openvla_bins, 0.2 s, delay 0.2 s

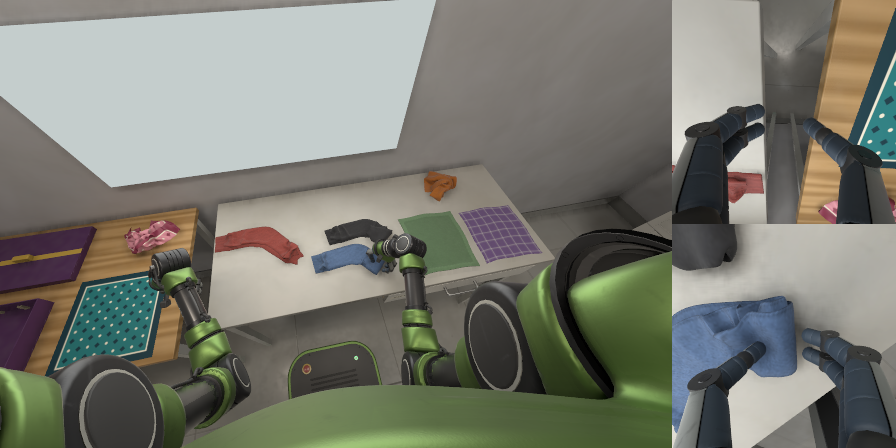R 175 161 937, 0 54 84, 82 47 -31, 39, tips 0 -29 145, 12 28 146, -12 28 146. L -523 238 820, 0 54 84, -99 13 -9, 42, tips 0 30 145, 12 -29 147, -12 -29 147. Base. Head -11 57. Camera 1701, 0 -54 -84

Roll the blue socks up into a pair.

128 128 128 128 128 128 58 128 129 128 128 128 128 128 127 128 128 128 128 128 128 128 86 128 128 128 128 128 128 128 128 128 128 128 128 128 128
